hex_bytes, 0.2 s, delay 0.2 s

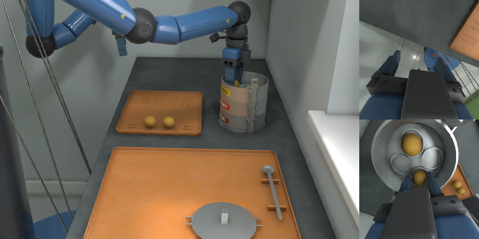R 177 539 1325, 0 100 0, -54 0 -84, 42. L -219 527 1655, 13 99 11, 13 9 -99, 94. Base. Camera 1494, 0 45 89, 100 0 0

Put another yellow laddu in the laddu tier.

79F8966AF8078396DA769800800800800800800000800800800
